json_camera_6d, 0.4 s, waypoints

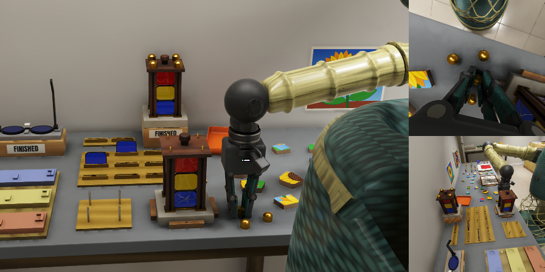R 73 145 1196, -3 92 39, -99 2 -14, 17. Base. Camera 1426, 3 -92 -40
{"arm": {"position": [0.073, 0.145, 1.196], "rotation": [0.137, 0.390, -0.911, -0.990, 0.021, -0.140], "gripper": 0.017}, "base": [0.000, 0.000, 0.000]}

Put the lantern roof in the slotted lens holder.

{"arm": {"position": [0.073, 0.142, 1.194], "rotation": [0.137, 0.390, -0.911, -0.990, 0.022, -0.140], "gripper": 0.028}, "base": [0.000, 0.000, 0.000]}
